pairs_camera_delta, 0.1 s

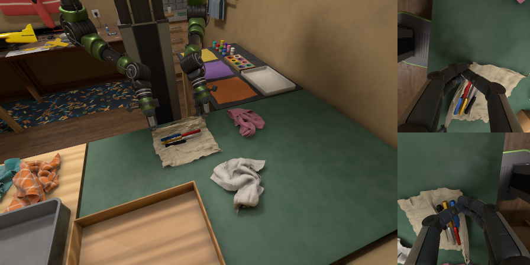R -200 -23 802, 6 75 66, -32 -61 72, 0, tips 0 -6 144, 12 -2 144, -12 2 147. L 19 -81 849, 6 75 66, 51 54 -67, 0, tips 0 6 145, 12 -2 147, -12 -3 147. Base. Camera 600, -4 -71 -70

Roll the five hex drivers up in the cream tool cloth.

R: position x=+6 y=+6 z=-22 rotation rx=-2.1 ry=+0.5 rz=-0.5 grip=+1 thumb thumb_x=+0 thumb_y=+24 thumb_z=-15 index index_x=+0 index_y=-16 index_z=-10 middle middle_x=+0 middle_y=-21 middle_z=-12 | L: position x=+7 y=+6 z=-21 rotation rx=-2.1 ry=+0.6 rz=-0.5 grip=+1 thumb thumb_x=+0 thumb_y=-26 thumb_z=-15 index index_x=+0 index_y=+22 index_z=-13 middle middle_x=+0 middle_y=+21 middle_z=-12 | base forward=+0 left=+0 turn_left=+0.0
